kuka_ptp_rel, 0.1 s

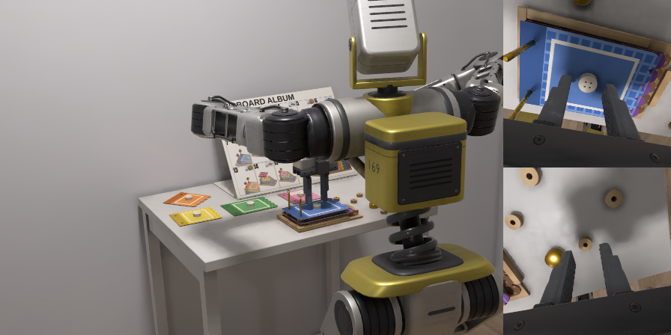R joints 104 47 -121 113 -89 68 -117, 400 -199 48, 0 0 -100, 1 -100 0, 29. L joints 89 20 -100 106 -94 81 -87, 377 23 59, 0 0 -100, 13 -99 0, 36. Torso joints 331. Base. Camera -1177 674 653, 92 -28 -29, -31 -95 -5

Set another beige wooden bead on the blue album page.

R: PTP_REL {A1 -0.06, A2 -0.13, A3 0.01, A4 -0.05, A5 -0.01, A6 -0.02, A7 0.09}
L: PTP_REL {A1 1.56, A2 2.23, A3 1.29, A4 0.84, A5 1.86, A6 1.45, A7 -1.58}
